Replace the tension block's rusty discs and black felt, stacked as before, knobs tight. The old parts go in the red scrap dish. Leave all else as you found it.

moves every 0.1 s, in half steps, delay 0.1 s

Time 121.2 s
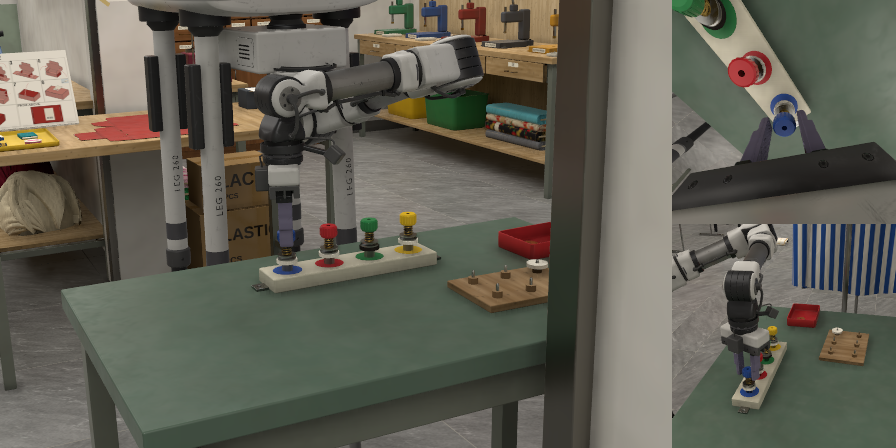C515 R477605612500600500507500400036e551540665

hold
hold
hold
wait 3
R500500500500546500500e506524494
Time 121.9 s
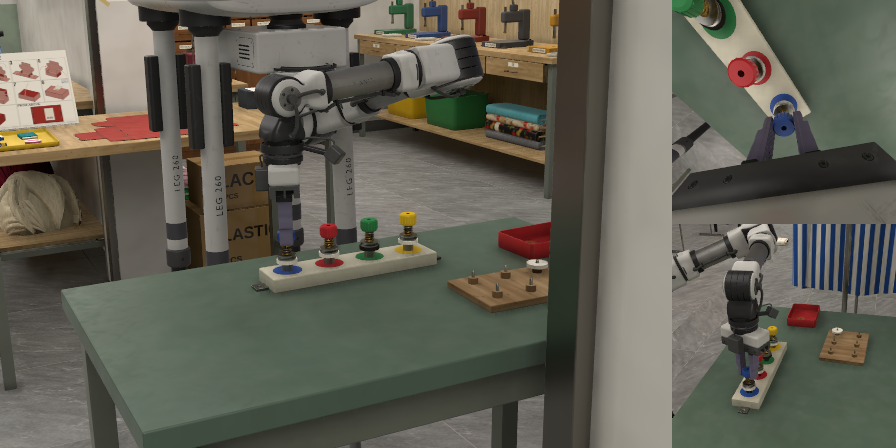C515 R477604611500600500507500400026e551540665

R500500500500594500500
R500500500500614500500
R500500500500614500500
R500500500501614499500
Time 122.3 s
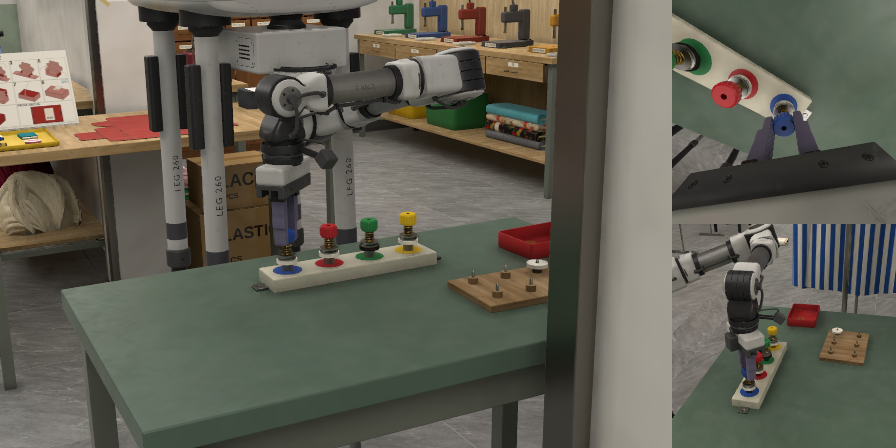C515 R477604611500600500455500411026e552546663

R500500500501614499500
R500500500500614500500e503534492
R500500500499614499500
R500500500499616499500
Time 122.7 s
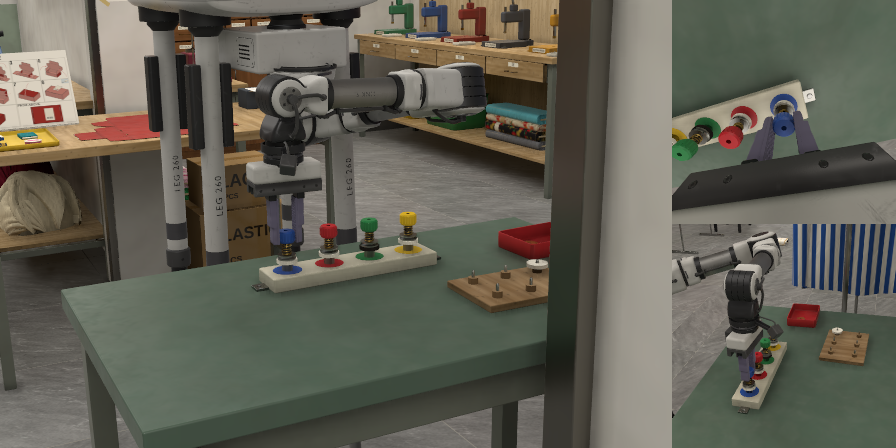C515 R477605611499600500404499473026e553552662

R500500500499616499500
R500500500500614497500e500530492
R501500501500614497500
R500500500499614499500e499502499
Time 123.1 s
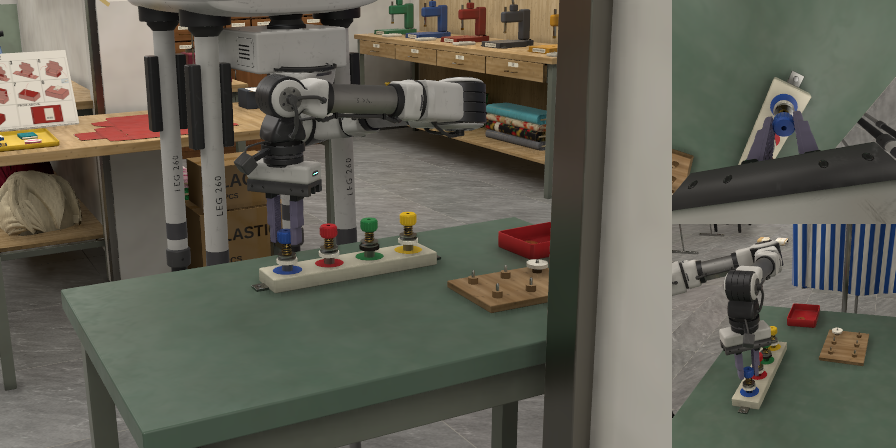C515 R477605611499600500416499554026e553558660

R500500500499614499500e500486503
R500500500499614499500
R501500501499616499500
R500500500499616499500e500498500
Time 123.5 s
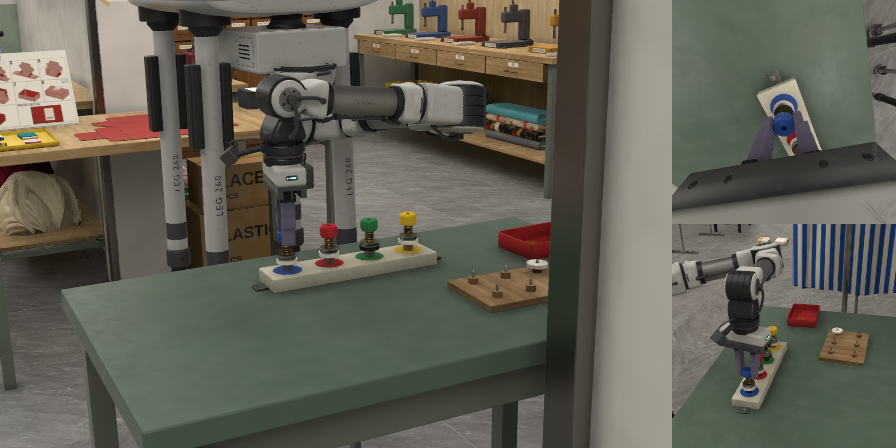C515 R477605611499600501483499599026e553559660

R500500500499614499500e500484503
R500500500499614499500
R500500500499614499500
R500500500499614499500e501498501
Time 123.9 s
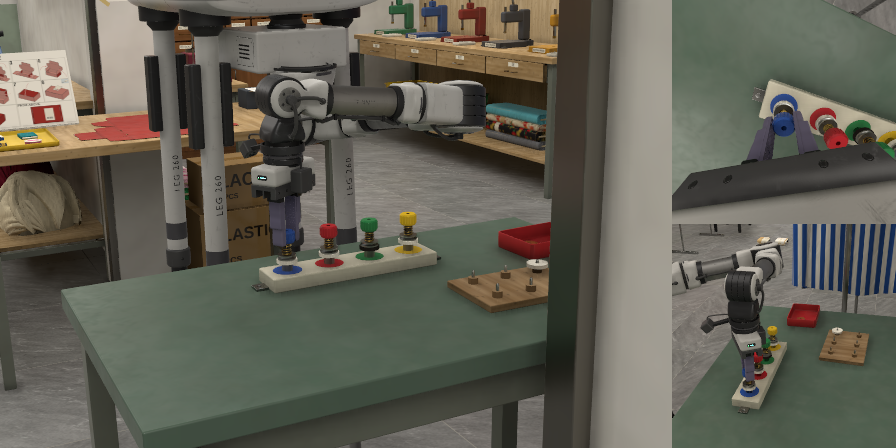C515 R477605612500600501562499578026e553559660

R500500500499614499500e503484506
R500500500499616499500
R500500500499608499510
R500500500500568500500
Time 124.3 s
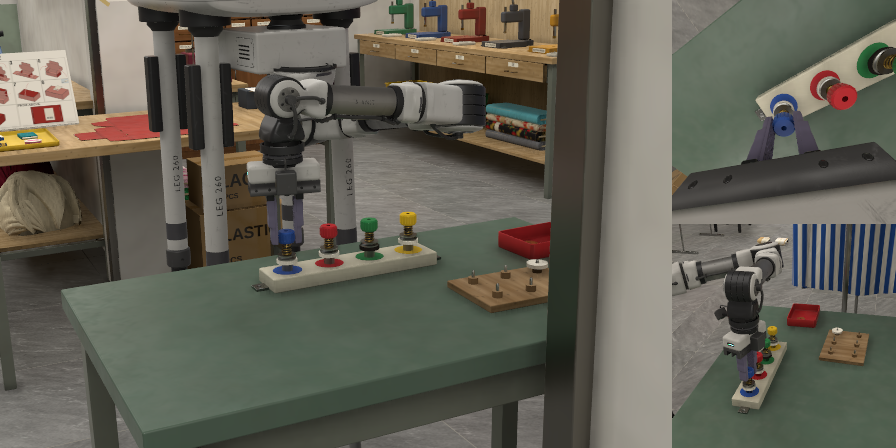C515 R477605612500600500600500506026e553559660

R500500500500526500500
hold
R500500500499492499500
R500500500499452499500
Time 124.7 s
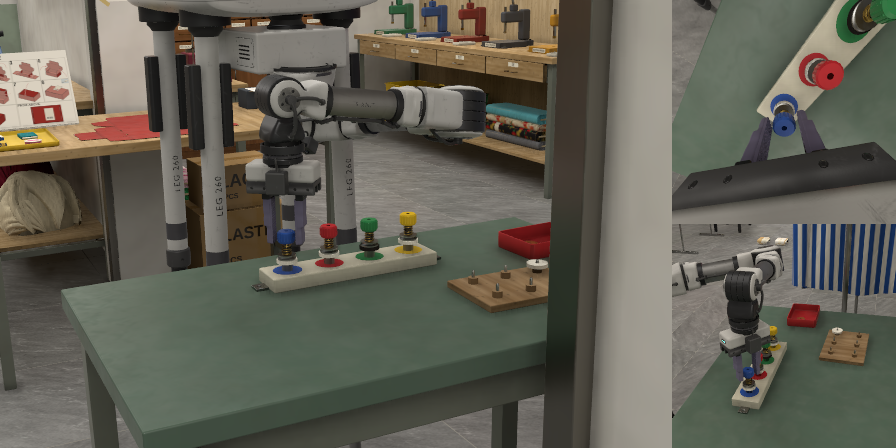C515 R477605612500600500597500475036e553561659

R500500500500410500500
R500500500499390501500
R500500500499386501500
R501500501501386501500
